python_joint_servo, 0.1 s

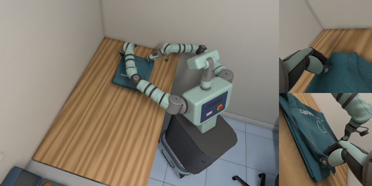R joints 105 34 -64 83 93 -65 28, 620 99 865, 14 7 -99, 46 88 13, 2, tips 15 35 103, 19 50 105, 4 50 105. L joints 102 51 -61 53 93 -84 74, 783 256 866, -3 -20 -98, -93 -35 10, 2, tips 14 -35 103, 17 -50 105, 4 -49 104. Torso joints 89. Base. Camera -257 792 2061, 46 -32 -83, -51 -86 5
right.servo_j([1.832, 0.589, -1.113, 1.457, 1.616, -1.141, 0.494])
right.gripper.move(0.002)
right.move_thumb(0.015, 0.035, 0.103)
right.move_index(0.019, 0.050, 0.105)
right.move_middle(0.004, 0.050, 0.105)
left.servo_j([1.785, 0.894, -1.061, 0.917, 1.619, -1.467, 1.285])
left.gripper.move(0.002)
left.move_thumb(0.014, -0.035, 0.103)
left.move_index(0.017, -0.050, 0.105)
left.move_middle(0.004, -0.049, 0.104)
torso.move(0.089)
base.move(0.000, 0.000, 0.000)

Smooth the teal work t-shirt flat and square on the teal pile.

right.servo_j([1.825, 0.587, -1.113, 1.452, 1.611, -1.136, 0.487])
right.gripper.move(0.000)
right.move_thumb(0.015, 0.050, 0.097)
right.move_index(0.017, 0.037, 0.100)
right.move_middle(0.004, 0.045, 0.103)
left.servo_j([1.782, 0.888, -1.062, 0.911, 1.613, -1.459, 1.281])
left.gripper.move(0.000)
left.move_thumb(0.015, -0.049, 0.096)
left.move_index(0.017, -0.039, 0.100)
left.move_middle(0.004, -0.045, 0.102)
base.move(0.000, 0.000, -0.001)
